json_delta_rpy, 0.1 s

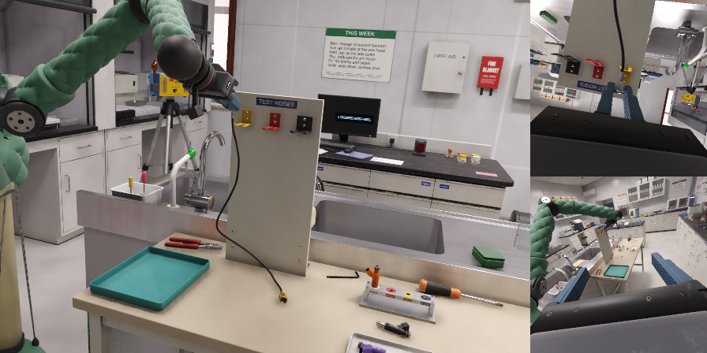R 511 -100 529, 28 96 -7, 96 -27 3, 110. L 615 783 458, -57 67 -47, -76 -65 1, 19. Camera 1641 528 559, -92 32 -25, 31 95 7

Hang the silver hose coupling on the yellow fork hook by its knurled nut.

{"left": {"position": {"x": -6.8, "y": 3.9, "z": -7.5}, "rotation": {"roll": 0.1, "pitch": -0.6, "yaw": -0.5}, "grip": 0.00}}
